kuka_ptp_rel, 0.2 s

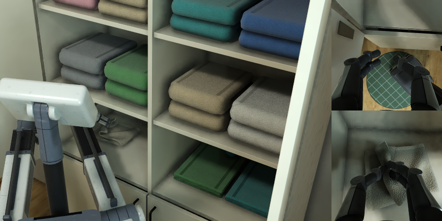R joints -10 98 274 -42 -84 145, 806 -201 904, 32 -62 -72, -75 -62 20, 1, tips 0 -9 144, 12 8 145, -12 10 146. L joints -7 112 79 13 -94 55, 576 52 947, 26 -26 -93, -71 -71 0, 26, tips 0 22 145, 12 -21 147, -12 -21 147. Torso joints 472. Camera -979 -85 2026, 84 -20 -51, -21 -98 2

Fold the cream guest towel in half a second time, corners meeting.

R: PTP_REL {A1 0.12, A2 0.03, A3 -1.3, A4 0.03, A5 0.06, A6 -0.11}
R: GRIP(0.0)
